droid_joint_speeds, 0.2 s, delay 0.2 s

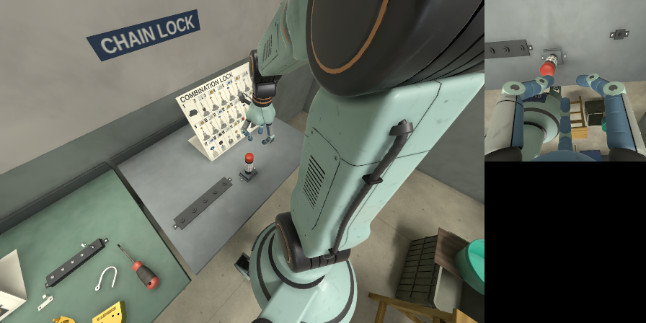R joints 34 -1 122 5 53 87, 288 -193 218, -1 0 -100, -55 -84 1, 42, tips 0 -29 146, 25 14 146, -25 15 147. Torso joints 282. Base. Camera 23 159 672, 41 -41 -82, -71 -71 0

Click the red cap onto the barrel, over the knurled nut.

done
